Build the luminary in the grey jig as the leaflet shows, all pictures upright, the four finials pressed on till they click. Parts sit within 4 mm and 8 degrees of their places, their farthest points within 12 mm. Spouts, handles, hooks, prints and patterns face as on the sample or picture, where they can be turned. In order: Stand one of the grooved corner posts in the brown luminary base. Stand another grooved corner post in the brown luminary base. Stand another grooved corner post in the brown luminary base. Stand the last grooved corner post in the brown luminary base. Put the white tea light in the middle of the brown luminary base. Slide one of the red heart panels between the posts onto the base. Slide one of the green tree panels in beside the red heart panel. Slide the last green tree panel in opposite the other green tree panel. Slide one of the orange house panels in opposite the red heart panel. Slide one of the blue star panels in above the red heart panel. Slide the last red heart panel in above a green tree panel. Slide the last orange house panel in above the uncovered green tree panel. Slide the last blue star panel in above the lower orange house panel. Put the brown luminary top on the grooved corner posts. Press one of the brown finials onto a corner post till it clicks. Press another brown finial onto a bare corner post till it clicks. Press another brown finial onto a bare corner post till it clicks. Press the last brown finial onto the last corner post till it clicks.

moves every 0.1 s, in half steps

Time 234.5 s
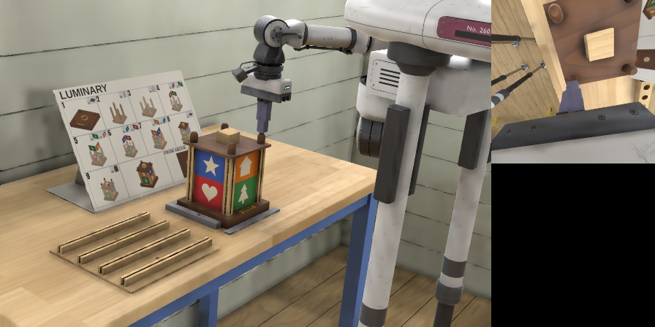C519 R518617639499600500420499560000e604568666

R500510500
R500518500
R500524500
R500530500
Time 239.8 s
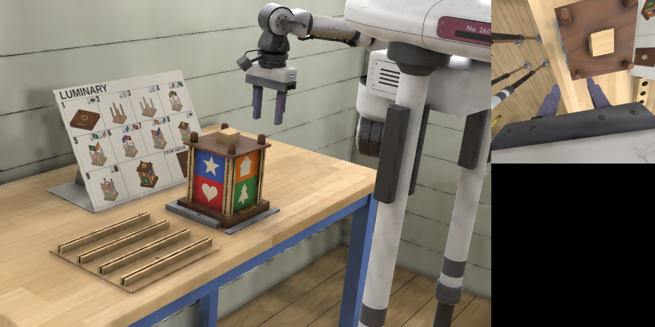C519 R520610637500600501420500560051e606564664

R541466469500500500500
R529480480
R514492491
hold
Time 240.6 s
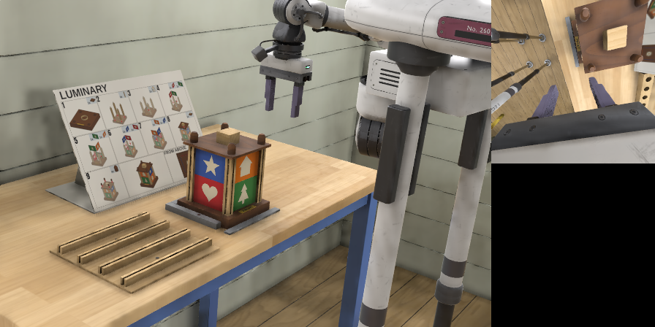C519 R528603631500600501420499560060e611563661

hold
hold
hold
hold
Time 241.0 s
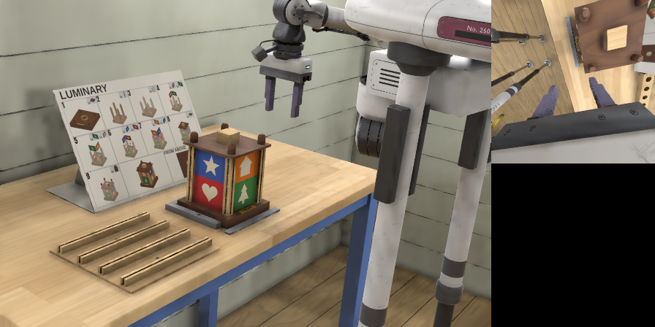C519 R528603631500600501420499560060e611563661

done
